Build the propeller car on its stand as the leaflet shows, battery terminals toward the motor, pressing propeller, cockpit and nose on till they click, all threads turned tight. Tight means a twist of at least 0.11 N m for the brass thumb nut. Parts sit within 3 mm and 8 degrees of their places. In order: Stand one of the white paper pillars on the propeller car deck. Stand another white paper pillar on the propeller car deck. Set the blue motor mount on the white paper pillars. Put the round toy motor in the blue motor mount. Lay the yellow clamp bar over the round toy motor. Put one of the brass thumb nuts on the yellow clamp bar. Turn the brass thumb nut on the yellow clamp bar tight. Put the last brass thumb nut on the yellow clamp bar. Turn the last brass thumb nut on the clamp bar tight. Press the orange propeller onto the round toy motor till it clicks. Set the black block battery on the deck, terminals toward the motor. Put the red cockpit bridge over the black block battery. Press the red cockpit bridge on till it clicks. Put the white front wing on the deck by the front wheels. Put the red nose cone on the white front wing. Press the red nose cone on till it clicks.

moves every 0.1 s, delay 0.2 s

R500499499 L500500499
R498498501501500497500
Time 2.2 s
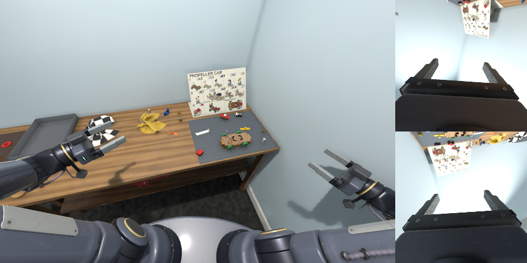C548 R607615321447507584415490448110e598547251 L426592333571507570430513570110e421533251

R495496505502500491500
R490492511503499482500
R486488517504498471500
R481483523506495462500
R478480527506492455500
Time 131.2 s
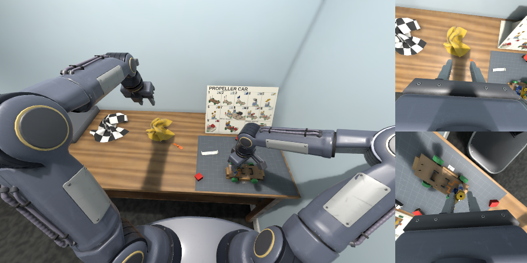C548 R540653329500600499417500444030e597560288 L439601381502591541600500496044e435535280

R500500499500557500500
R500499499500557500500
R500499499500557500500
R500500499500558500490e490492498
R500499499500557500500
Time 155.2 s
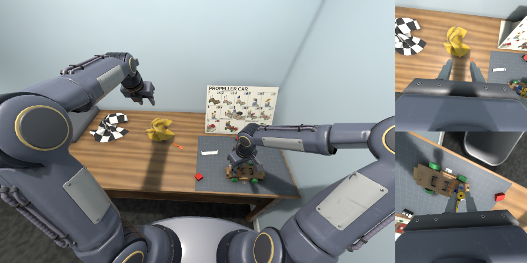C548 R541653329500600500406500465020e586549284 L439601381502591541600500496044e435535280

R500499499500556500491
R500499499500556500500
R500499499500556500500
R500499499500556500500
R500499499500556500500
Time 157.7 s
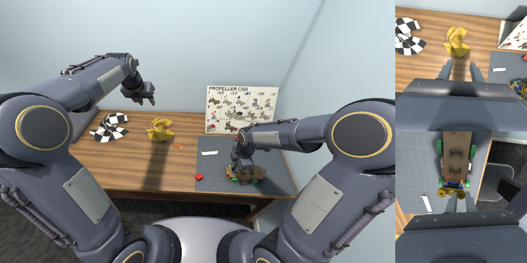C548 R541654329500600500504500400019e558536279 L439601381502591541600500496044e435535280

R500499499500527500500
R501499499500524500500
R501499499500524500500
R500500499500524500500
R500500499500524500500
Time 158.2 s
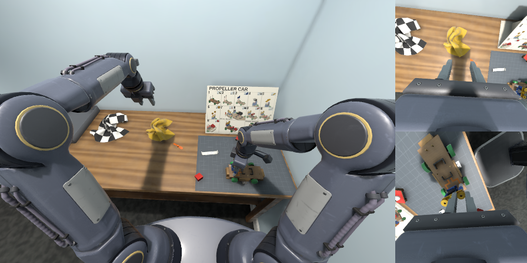C548 R541654329500600500451500413019e552536279 L439601381502591541600500496044e435535280

R500499499500524500500
R500499499500524500500
R500499499500524500500
R500499499500523499500
R501499499500516499500
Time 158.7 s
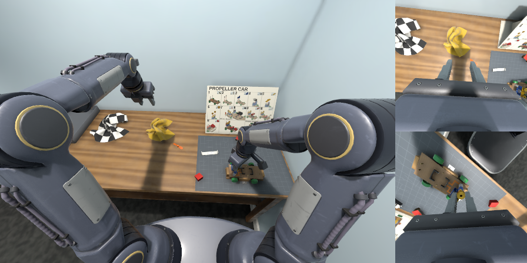C548 R541654329500600500419500442019e548535278 L439601381502591541600500496044e435535280

R501499499500507500500
hold
hold
R500500499500500500514
hold
hold
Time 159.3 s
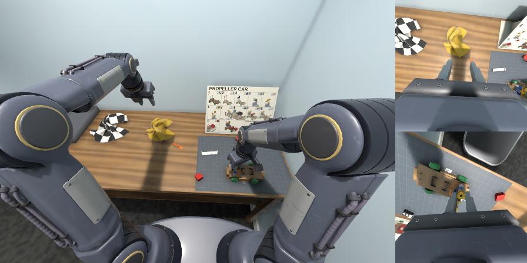C548 R541654329500600500409500458019e545535278 L439601381502591541600500496044e435535280

hold
hold
hold
R500497499
R500493500500499500500
R499490505501495500500
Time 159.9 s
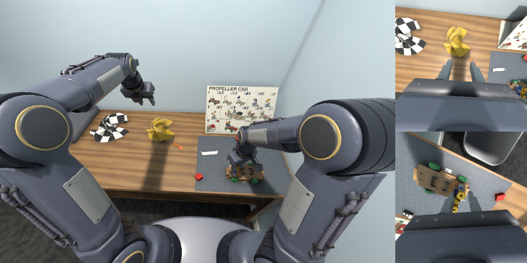C548 R541654329500600500409500458033e545535278 L439601381502591541600500496044e435535280

R497486514501487501500
R494485526502477502500
R492487540503465503500
R490490551505455503500
R488492557506450503500
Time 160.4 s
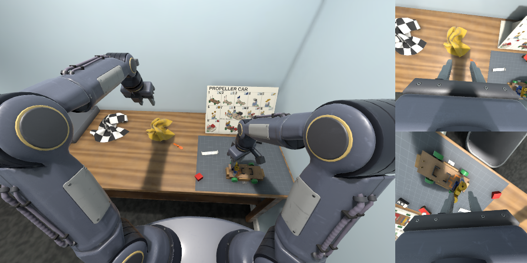C548 R539648335499600501418499442033e548535278 L439601381502591541600500496044e435535280

R487493559507448503500
R487494561508447502500
R486495559510447502500
R483496554511447501500
R478499546512447500500
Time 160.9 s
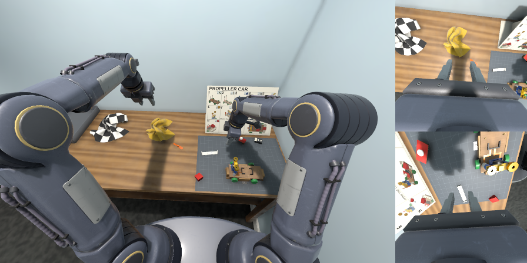C548 R533644365490599506494506400033e552545296 L439601381502591541600500496044e435535280

R469504532513448500500
R459509518514447499500
R450514503515448498500
R443517493516448497500
R441518489517448497500
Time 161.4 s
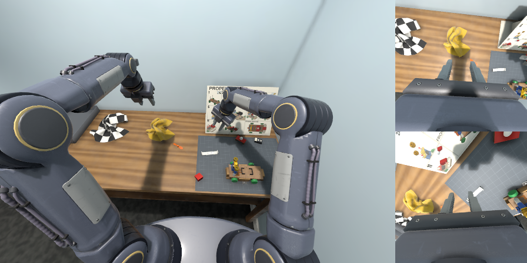C548 R519645386480597513577524440033e553557310 L439601381502591541600500496044e435535279

R441518488518449496500
R441518488519449496500
R442518489519451495500
R448520490518456495500
R455520492515464496500
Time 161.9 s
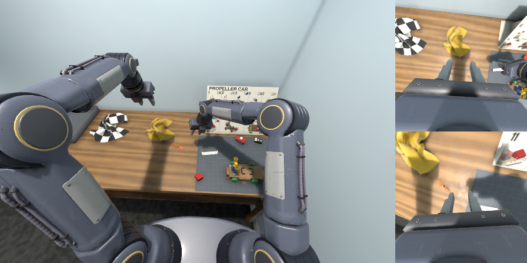C548 R488655382471594520591521535033e547563315 L439601381502591541600500496044e435535279

R467520494512474497500
R479517497508484498500
R490513498504492499500
R497507500
R500503500
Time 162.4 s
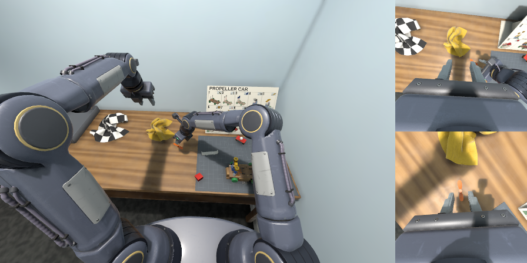C548 R468666378465591523557501582033e539572320 L439601381502591541600500496044e435535279

hold
R501499499
hold
hold
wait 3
R500503499500500500493
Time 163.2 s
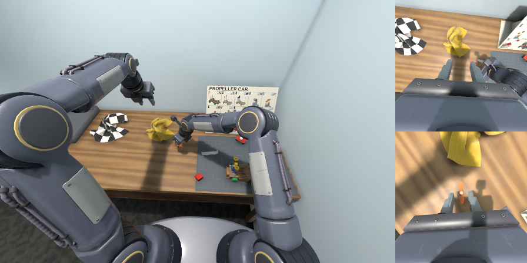C548 R467668379465591524555500583033e538573321 L439601381502591541600500496044e435535279

R499508500
R498515501
R497519501
R497520501
R497517501
R499512501
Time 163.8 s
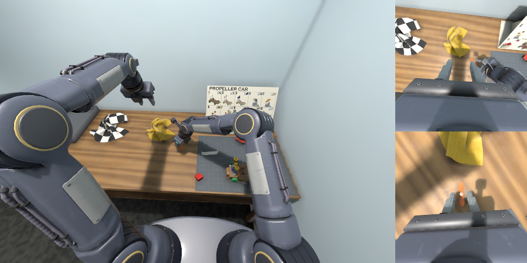C548 R466674379465591523555500583026e536577323 L439601381502591541600500496044e435535279

R500507500
R500502500
hold
hold
hold
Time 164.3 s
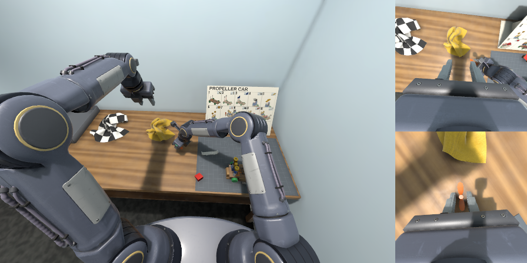C548 R465680380465591523555500583026e534581324 L439601381502591541600500496044e435535279

R501499499500500500481
hold
hold
hold
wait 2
R500496499
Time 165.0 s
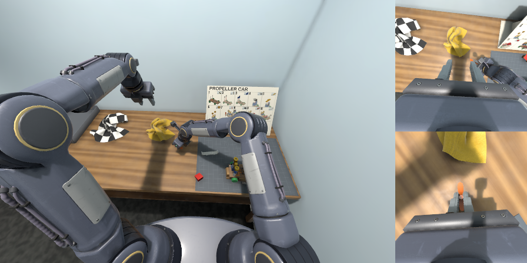C548 R465680380465591523555500583010e534581324 L439601381502591541600500496044e435535279

R500491499500500500497
R503484497500500498497
R508477494500499495497
R516473487499498488497
R528473479498496478497e491473483
R538477470496493470497e484474480
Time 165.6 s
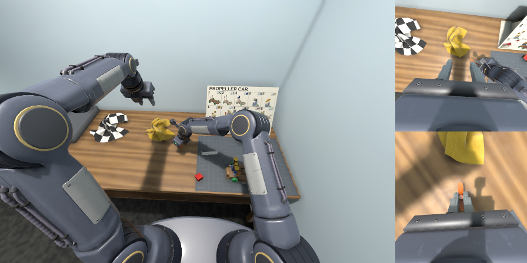C548 R466674379468592523555498584010e534577322 L439601381502591541600500496044e435535279

R548481464494492463497e477478479
R553484460492491459497
R555486458491491457497
R555489458489491458497
R554493458487492459497
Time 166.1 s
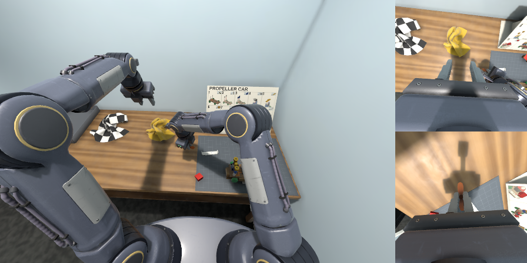C548 R486663364519597515538479590010e525563312 L439601381502591541600500496044e435535280

R553495459487494460497
R552498460486495461497
R546500466488496467497
R537503475490498477497
R527504484494499486497
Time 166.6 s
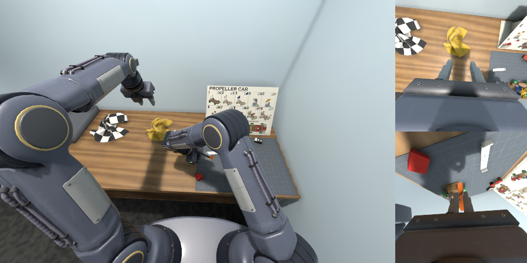C548 R514659343578563503510483598010e511566307 L439601381502591541600500496044e435535280

R518504492497500493497
R509503496499500497497
R504502498500500500497
R501500499500500500497
R500499499500500500497
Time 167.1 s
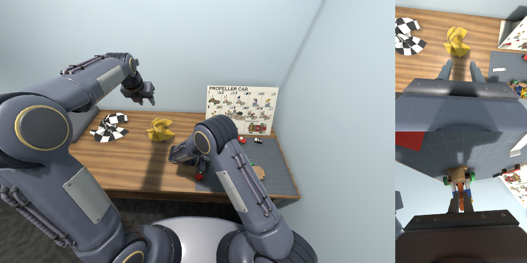C548 R526661335591542500504491600010e507571308 L439601381502591541600500496044e435535280

R500500499500500500497
R501500499500500500497
R501500499500500500497
R501499499500500500497
R501499499500500500497
R501499499500500500497
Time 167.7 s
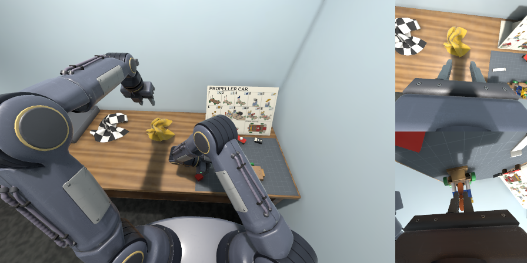C548 R526661335591542500504492600010e507571308 L439601381502591541600500496044e435535280

hold
R501500500500500501497
R500500500500500501497
R502499499
R504499499
R507499499500501500500
R511499500500502500500
R513499500500502500500
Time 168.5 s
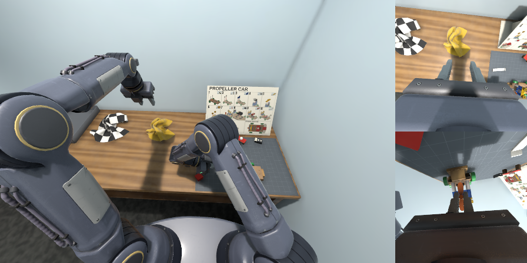C548 R527661336591542500504492600010e507571308 L439601381502591541600500496044e435535280

R512499500500502500500
R509500499
R507500498
R505500498
R504499499
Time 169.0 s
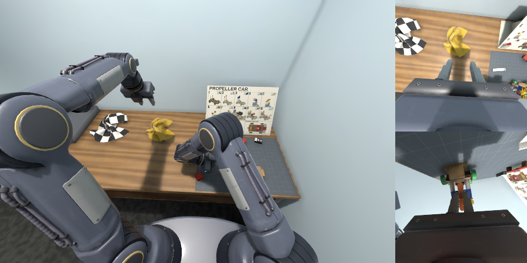C548 R532661336591542497507492599010e510570310 L439601381502591541600500496044e435535280

R502499500500500500497
R501499499500500500497
hold
R501500499500500500497
R501500499500500500497
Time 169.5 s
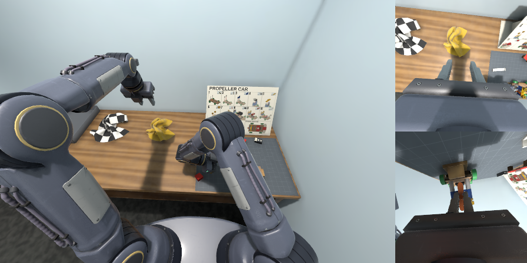C548 R533661336591542497507492599010e511570310 L439601381502591541600500496044e435535280

R501499499500500500497
hold
hold
R501500499501500500497
hold
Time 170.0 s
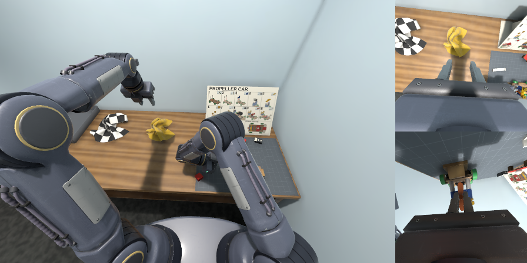C548 R534661336591542497507492599010e511570310 L439601381502591541600500496044e435535280

R500499499500500500497
R500499499
hold
R503500499
R505500499
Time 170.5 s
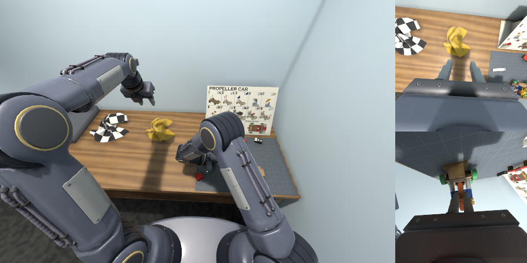C548 R533661336591542497507492599010e511570310 L439601381502591541600500496044e435535280

R505499499
R505499499
R506500499500500500500
R507500499
hold
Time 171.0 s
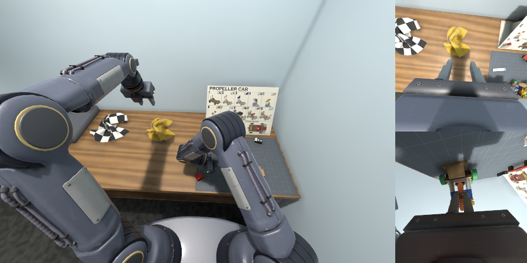C548 R534661336590543497507492599010e511569310 L439601381502591541600500496044e435535280

hold
R504500499
R502500499
R500500500
R499500500
hold
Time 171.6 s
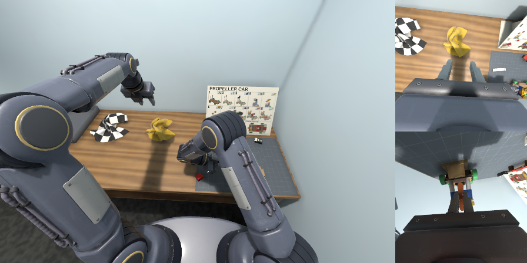C548 R535661336590543497507492599010e512569310 L439601381502591541600500496044e435535280

hold
hold
R500499499500500500532
hold
hold
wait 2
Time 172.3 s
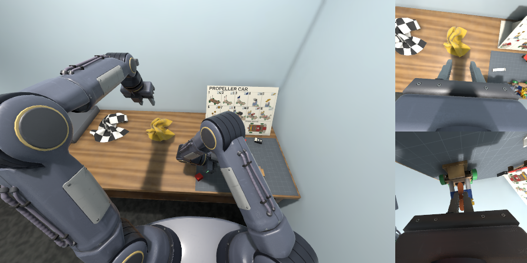C548 R534661336590543497507492599010e511569310 L439601381502591541600500496044e435535280

hold
R501500499
hold
R499499499
R495496499
R488493500
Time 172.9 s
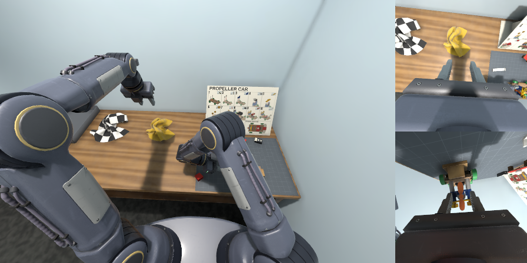C548 R534661336590543497507492599042e511569310 L439601381502591541600500496044e435535280

R482490502501500501500
R482489509501500504500
R489489518502501507500
R502491529503502511500
R515494540503502515500
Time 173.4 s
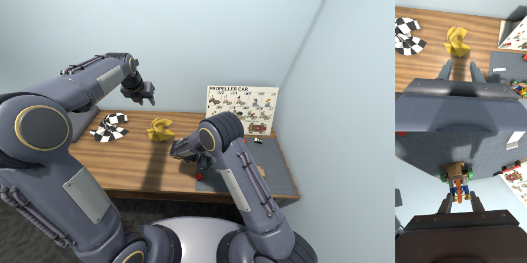C548 R527657339589546497508491599042e510568308 L439601381502591541600500496044e435535280

R524496548504502519500
R528497550504502520500
R531497552505503520500
R532498549505503520500
R537499544504503521500
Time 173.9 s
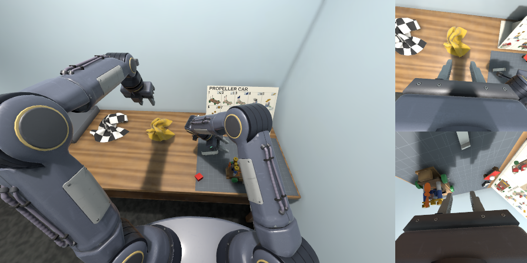C548 R536654362571570497515489598042e526564312 L439601381502591541600500496044e435535280

R541501535504503521500
R548504526504504521500
R552506518503504520500
R554507513502504520500
R555507512502504520500
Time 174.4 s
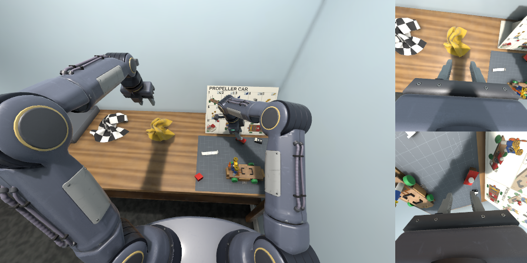C548 R557656381540592498526490596042e551564316 L439601381502591541600500496044e435535279

R554508511502504519500
R547510509502504517500
R537513507502503514500
R526514505501502510500
R514513503500501506500
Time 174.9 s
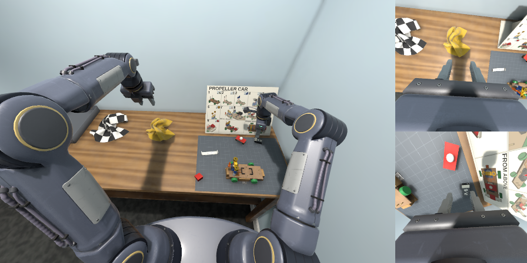C548 R584660387507600499536498593042e576572314 L439601381502591541600500496044e435535279

R505510500500501502500
R501506499
hold
hold
R499500499
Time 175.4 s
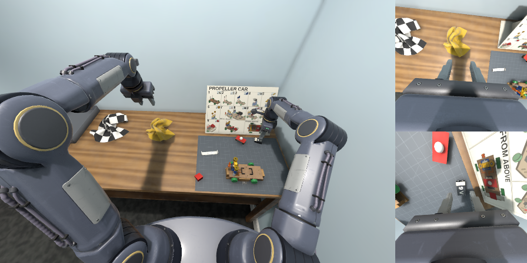C548 R590666389500600500537500593042e583579315 L439601381502591541600500496044e435535279

hold
hold
R500499499
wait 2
R500503499
R500508499
R500515499
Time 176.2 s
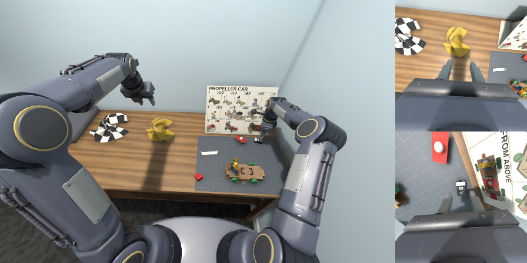C548 R590666389500600500537500593042e583580316 L439601381502591541600500496044e435535279

R500519499
R500520498
R499518499
R499511499
R499507499
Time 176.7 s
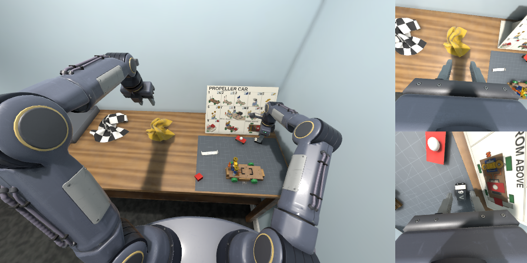C548 R590675389500600500537500593042e583584317 L439601381502591541600500496044e435535279

hold
hold
R500499499
hold
R500499499500500500479
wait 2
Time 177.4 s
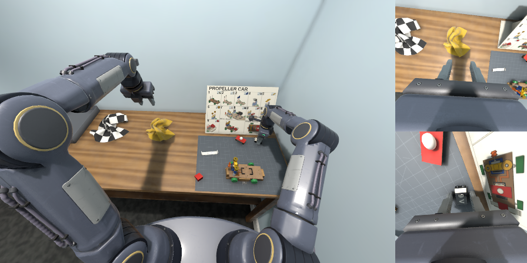C548 R590678389500600500537500593042e583586318 L439601381502591541600500496044e435535279

hold
hold
hold
R499498499
R499494499501500500494
R499488499
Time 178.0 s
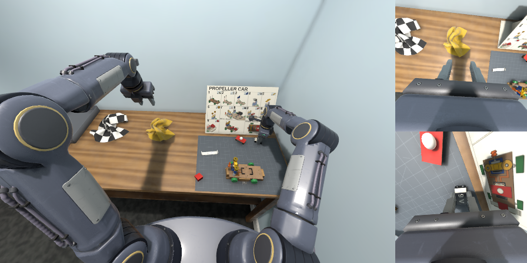C548 R590678389500600500537500593026e583586318 L439601381502591541600500496044e435535279

R497481495500499500500
R494476489499498500500
R488474478500496500500e504471482
R481476467500494500500
R475481455500493500500
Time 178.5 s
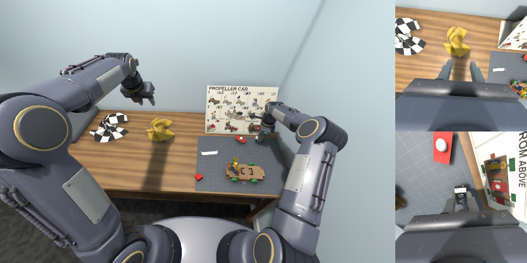C548 R588670386500600500535500594026e583580315 L439601381502591541600500496044e435535279

R470487449500491500500
R469490446499491501500
R468490444499490501500
R468490444499490500500
R468491445500491500500
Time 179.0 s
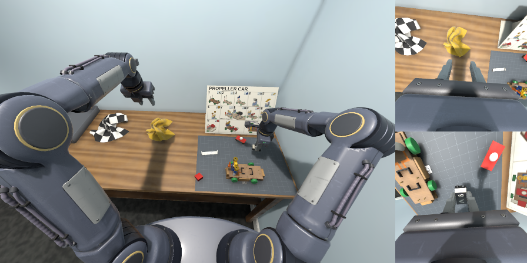C548 R574662362500600500521500598026e584559300 L439601381502591541600500496044e435535280

R472496452499492500500
R476501459499493501500
R484508472499495501500
R490512482500497500500
R495512491
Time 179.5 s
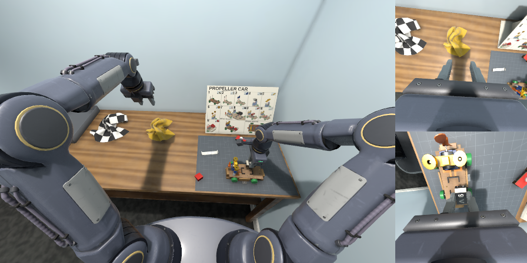C548 R560660337500600500506500600026e581547286 L439601381502591541600500496044e435535280

R499508497
R500504499
hold
hold
hold
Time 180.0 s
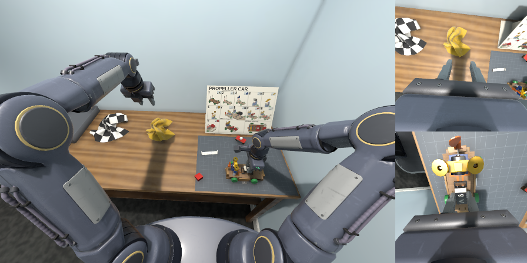C548 R558665334500600500505500600026e580547287 L439601381502591541600500496044e435535280

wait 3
R500501499500500501500
R501503499500501502500
R501505499500502503500
R500506499500502503500
R500504499
R500502499
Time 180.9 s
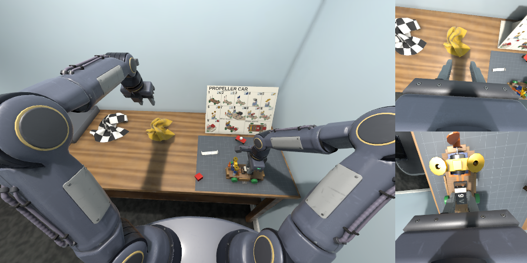C548 R558667334497600500506500600026e581548288 L439601381502591541600500496044e435535280

hold
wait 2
R500500499
R500501499
R500502499
R500502499
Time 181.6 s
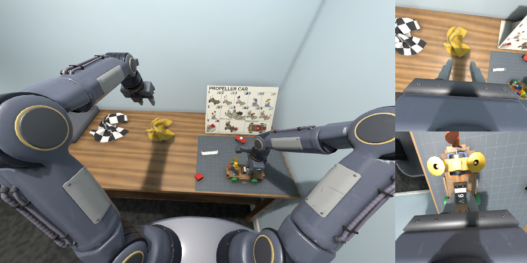C548 R558668334496600500507501600026e582549288 L439601381502591541600500496044e435535280

hold
hold
hold
R500500499501500500540
R500500499501500500540
R500500500500500500540
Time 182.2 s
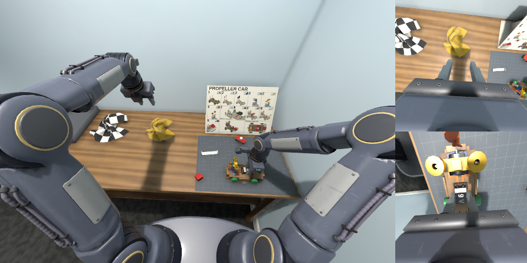C548 R558669334496600500507501600026e582549289 L439601381502591541600500496044e435535280

R500500500500500500540
R500500499500500500540
R499499498500500500537
R499499499
hold
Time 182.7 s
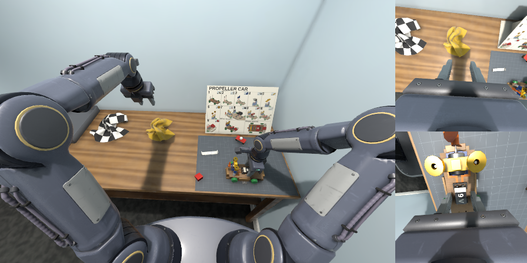C548 R558669334496600500507500600052e582549289 L439601381502591541600500496044e435535280

hold
hold
R500497499
R500492499
R500487503501498499500
R501483510502495498500
